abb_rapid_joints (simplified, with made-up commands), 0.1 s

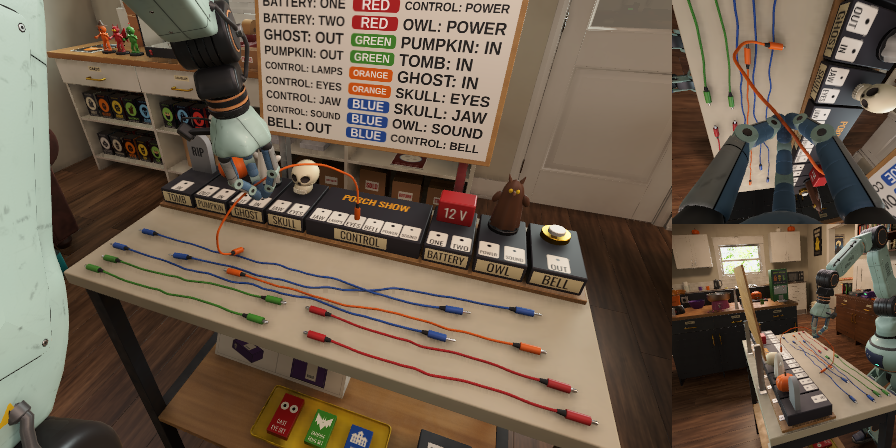R joints -17 8 106 -14 48 45, 454 109 166, 20 -7 -98, 92 -34 21, 0, tips 0 -6 149, 7 5 150, -7 5 149. Torso joints 200. Base. Camera -41 -224 491, 77 30 -56, 36 -93 0
MoveAbsJ [-17.4,7.7,105.5,-13.6,47.8,45.5], v10, fine, tool0;
g_MoveTo 0.0;
Set_thumb [0.0,-5.8,149.2];
Set_index [6.6,4.7,149.7];
Set_middle [-7.0,4.5,149.2];
Set_torso [200.0];
Set_base [0.0,0.0,0.0];

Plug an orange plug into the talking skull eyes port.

g_MoveTo 11.3;
Set_thumb [0.0,10.8,140.4];
Set_index [-13.3,-7.5,136.2];
Set_middle [12.6,-6.8,135.9];
Set_base [0.1,-0.1,0.0];
